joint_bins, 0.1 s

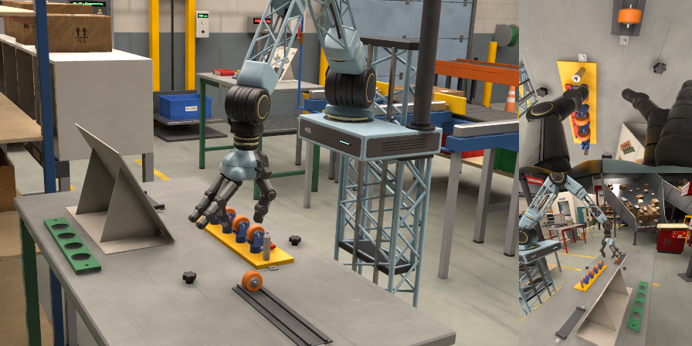R joints -35 39 -3 104 0 39 32, 613 349 133, 0 -4 -100, 100 2 0, 59, tips 0 -42 175, 30 125 157, 0 40 178, -30 117 163. Torso joints 607. Base. Camera 1297 1668 645, -47 -85 -26, -88 47 3

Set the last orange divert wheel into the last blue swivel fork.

126 134 131 116 130 133 130 99 128 128 128 128 128 128 128 128 128 128 128 128 128 128 128 128
